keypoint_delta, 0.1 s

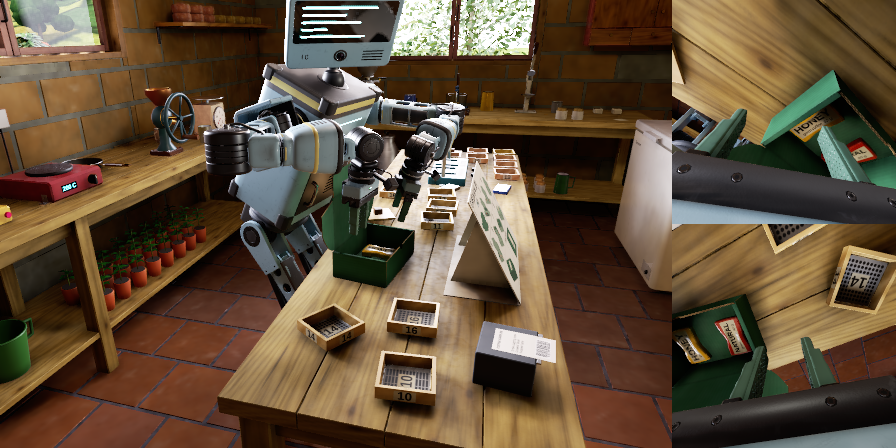R 48 443 1108, -7 100 4, -47 0 -88, 40. L 189 518 1423, -25 96 13, 6 15 -99, 85. Base. Camera 1406, -1 37 93, 100 2 0

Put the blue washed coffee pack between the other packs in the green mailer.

R500500499500500501500500501 L534494536542509513474494494
